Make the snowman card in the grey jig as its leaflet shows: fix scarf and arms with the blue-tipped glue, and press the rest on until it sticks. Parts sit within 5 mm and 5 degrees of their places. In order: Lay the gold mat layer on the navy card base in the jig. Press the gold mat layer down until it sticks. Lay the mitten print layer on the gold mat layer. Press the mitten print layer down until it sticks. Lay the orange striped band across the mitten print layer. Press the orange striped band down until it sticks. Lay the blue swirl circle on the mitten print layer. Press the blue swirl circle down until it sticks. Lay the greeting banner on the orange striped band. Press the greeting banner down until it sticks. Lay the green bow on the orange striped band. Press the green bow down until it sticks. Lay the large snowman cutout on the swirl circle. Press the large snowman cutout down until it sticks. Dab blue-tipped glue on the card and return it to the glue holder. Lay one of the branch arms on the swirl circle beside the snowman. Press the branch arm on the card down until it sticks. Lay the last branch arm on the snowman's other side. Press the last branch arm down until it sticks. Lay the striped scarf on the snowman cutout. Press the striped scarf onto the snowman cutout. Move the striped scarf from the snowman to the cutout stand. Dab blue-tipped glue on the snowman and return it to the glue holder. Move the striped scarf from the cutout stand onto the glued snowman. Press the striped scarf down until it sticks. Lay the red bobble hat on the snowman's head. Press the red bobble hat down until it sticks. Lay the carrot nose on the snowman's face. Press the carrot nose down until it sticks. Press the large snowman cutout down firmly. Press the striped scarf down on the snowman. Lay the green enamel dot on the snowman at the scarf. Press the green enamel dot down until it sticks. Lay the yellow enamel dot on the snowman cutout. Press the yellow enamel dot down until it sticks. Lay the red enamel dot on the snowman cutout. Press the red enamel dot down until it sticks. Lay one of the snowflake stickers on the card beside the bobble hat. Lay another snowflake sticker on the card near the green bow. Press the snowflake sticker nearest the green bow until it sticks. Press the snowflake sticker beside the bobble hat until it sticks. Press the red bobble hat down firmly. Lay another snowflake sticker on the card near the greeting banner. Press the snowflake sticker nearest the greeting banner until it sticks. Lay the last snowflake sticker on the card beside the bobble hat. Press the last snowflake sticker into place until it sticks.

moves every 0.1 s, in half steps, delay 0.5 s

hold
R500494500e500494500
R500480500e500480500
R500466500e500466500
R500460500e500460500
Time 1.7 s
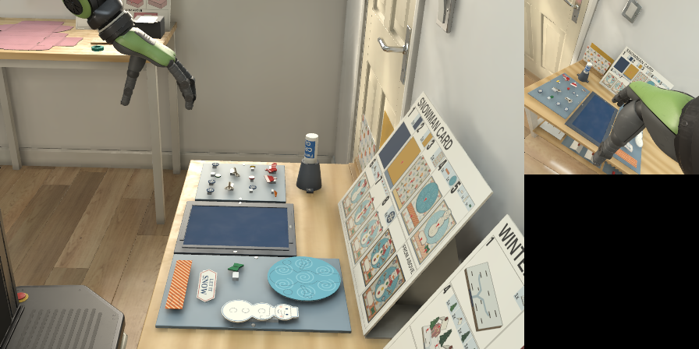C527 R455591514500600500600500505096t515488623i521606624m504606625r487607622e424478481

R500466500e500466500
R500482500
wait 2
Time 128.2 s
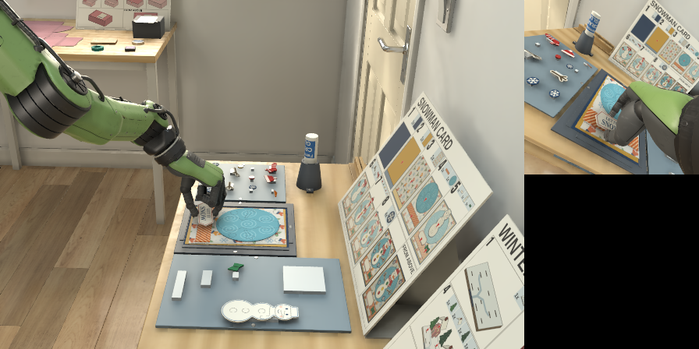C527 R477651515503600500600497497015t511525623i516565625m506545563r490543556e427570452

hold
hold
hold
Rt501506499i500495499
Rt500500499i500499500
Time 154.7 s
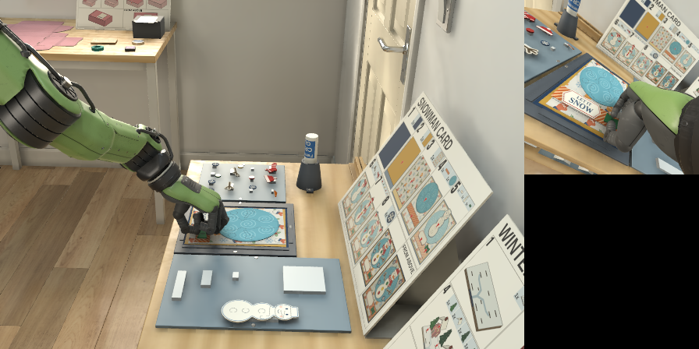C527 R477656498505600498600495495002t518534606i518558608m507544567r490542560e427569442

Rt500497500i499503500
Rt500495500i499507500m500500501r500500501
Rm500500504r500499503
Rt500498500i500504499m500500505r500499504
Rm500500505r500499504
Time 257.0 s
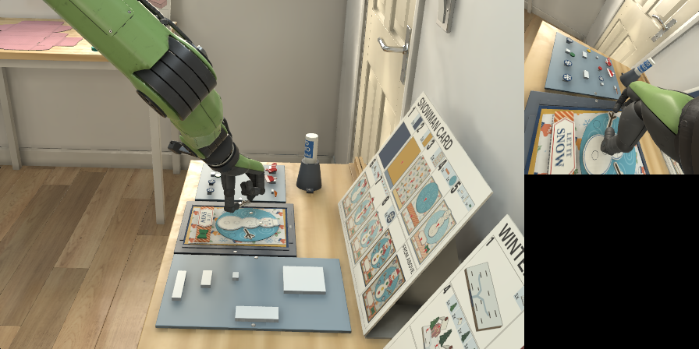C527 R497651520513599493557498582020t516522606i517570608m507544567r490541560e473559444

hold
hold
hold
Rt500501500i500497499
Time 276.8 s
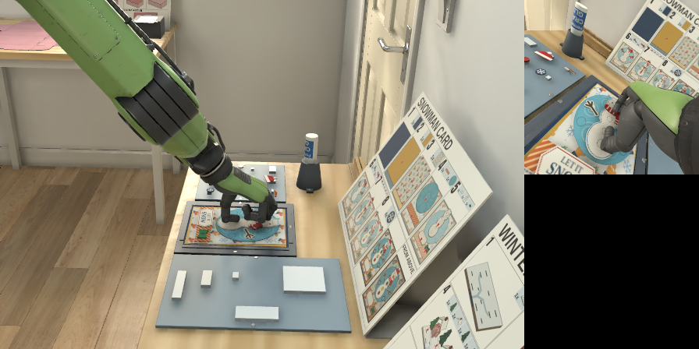C527 R498654509501600507600498508020t517523606i516573611m507544574r490540566e468566441

R502508499498500501500i500499499
hold
hold
hold
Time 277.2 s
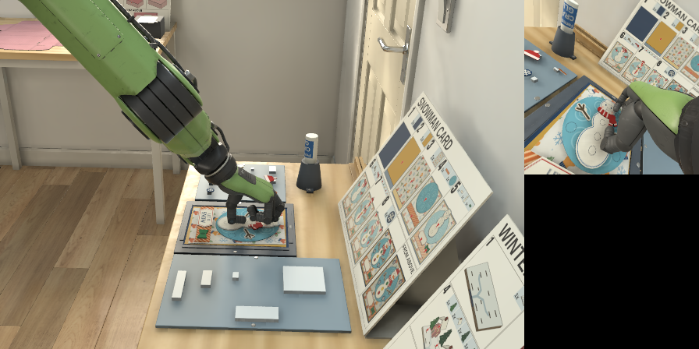C527 R502654506504600504600496504020t517523606i516573610m507544574r490540566e469566441

Rt500501500i500499500
Rm500500499r500500499
Rt500503500i500497500m500500501r499500500
Rt500501500i500499500m499500500r500500499
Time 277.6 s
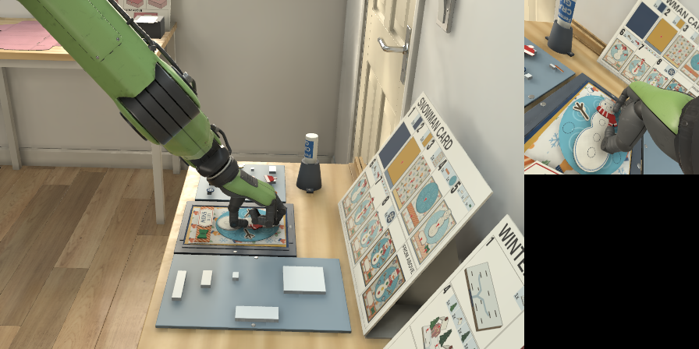C527 R502655506504600502600496503019t517523606i517571608m507544574r490540566e468567442

Ri500499500m500500499
Ri500499500m500499500r500500501
Rm500500499r500500499
Rm500500501r500500501
Rt500501500i500499500m500500499r500500499
Rt501503500i500498500m500500501r500500501
Rt500501500r500500499
Rm500500499
Rt500501500
Rm500500501r500500501
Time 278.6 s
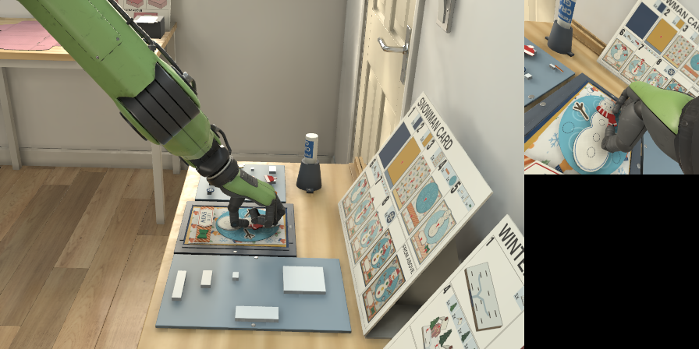C527 R502655506504600502600496503016t517525606i517568608m506544573r490540565e468567442

hold
Rt501501500
hold
R498500501t501501500
R496500502
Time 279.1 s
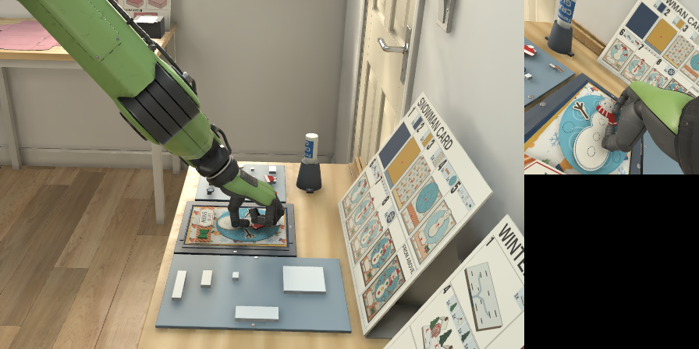C527 R502655506504600502600496503013t517527607i517566608m506543573r490540565e468567442

Rt500502499
hold
hold
hold
Ri500499499
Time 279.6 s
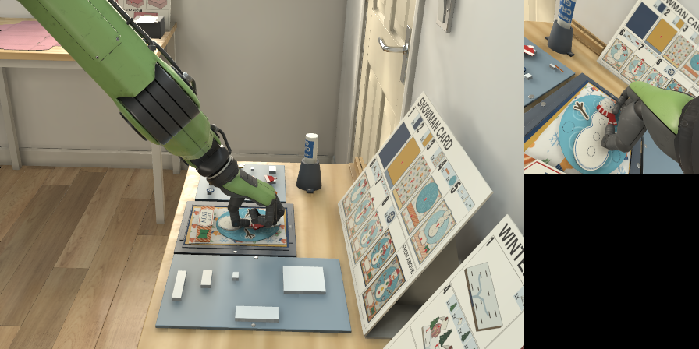C527 R502655506504600502600496503013t517527607i517566608m506543574r490540566e468567442

hold
hold
R499500498
R500500496
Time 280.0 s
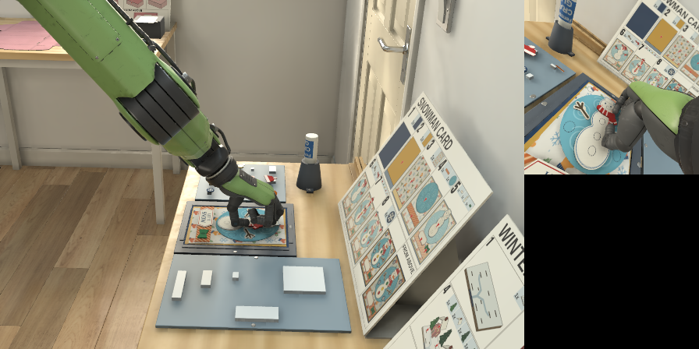C527 R502655506504600502600496503012t517528606i517567608m506543574r490540566e468567442

hold
R501498497
Ri500498499
hold
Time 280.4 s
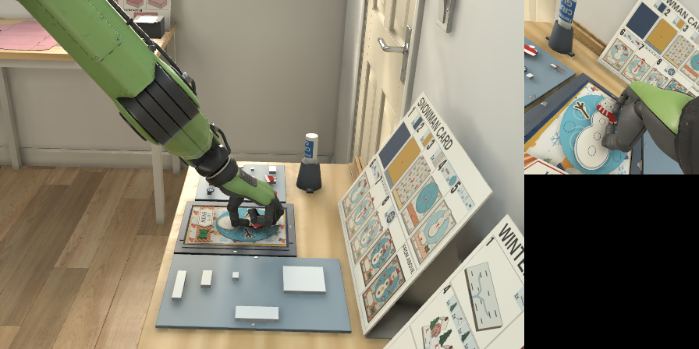C527 R502655506504600502600496503012t517528606i517567608m506543574r490540566e468567442

hold
R499500503500504500500
R497500503500506500500
R497500503i500498500
hold
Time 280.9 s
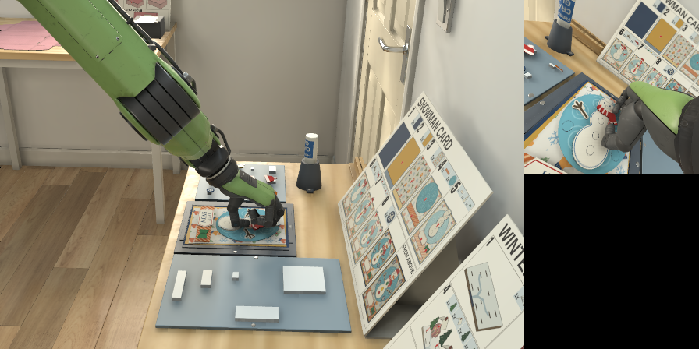C527 R502655505504600502600496503012t517528606i517567608m506543574r490540566e468567441

Ri500497500
hold
hold
Rt501500500i500499499
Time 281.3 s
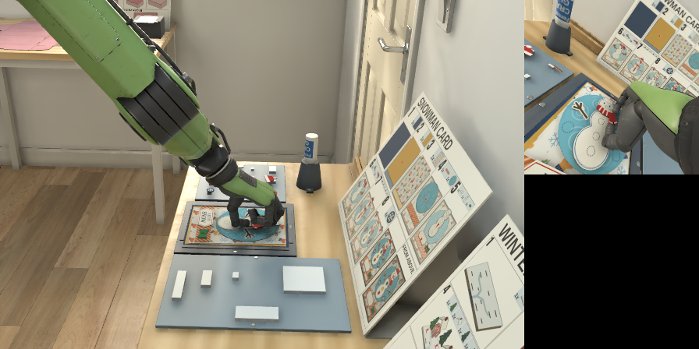C527 R502655505504600502600496501012t517528606i517567607m506543574r490540566e467567442

Rt500496501i500504499
Rt500495502i500505499
Rt499496500
hold
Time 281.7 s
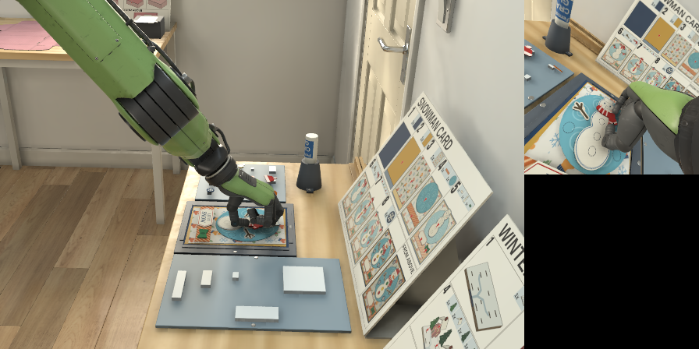C527 R502655506504600502600496500012t517528606i517566608m506543574r490540566e467567442

R498494501
R496488502502498499500
R494484501506492499500
R490484502508488503500
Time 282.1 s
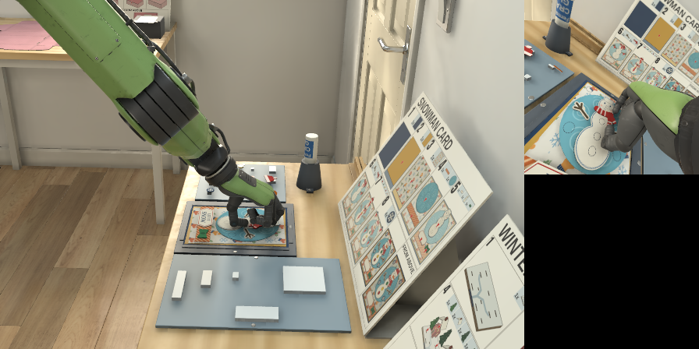C527 R502655506504600502600496500016t517525607i517569607m506543574r490540566e467567442

R486486504510486502500
R483488506509488505500
R486492504506490504500
hold
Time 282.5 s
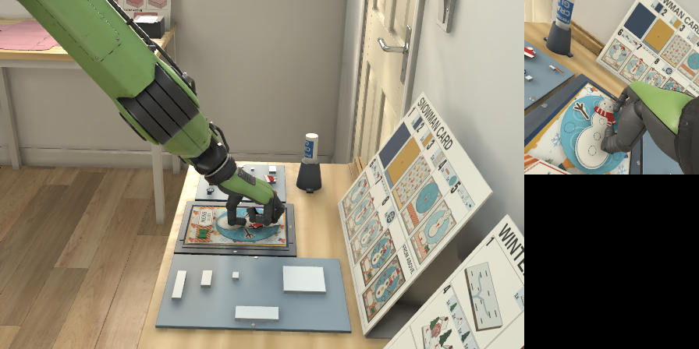C527 R501654506504600502600496501019t517523607i517571607m506543574r490540566e468567442

hold
hold
R506506499495500498500
R515510500489500496500
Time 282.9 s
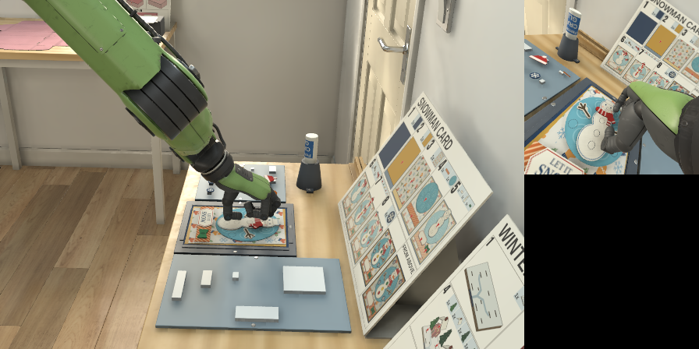C527 R499651507502600509600497509019t517523607i517571607m506543574r490540566e471563438

R518514501487500495500
R517514499488500497500
R510514498
R504512498496500500500
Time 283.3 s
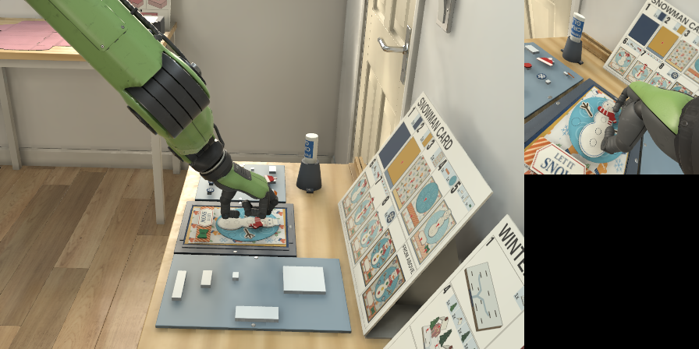C527 R498651507501600510599498512019t517523607i517571607m506543574r490540566e471562437

R500508500
hold
R500500500500500500500
hold
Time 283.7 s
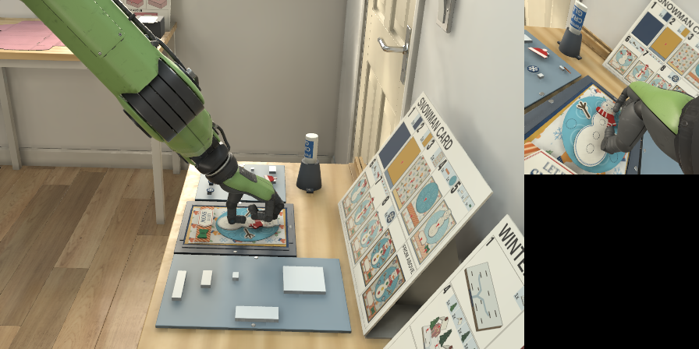C527 R502654507504600501599496512019t517523607i517571607m506543574r490540566e469565440

hold
hold
hold
hold
hold
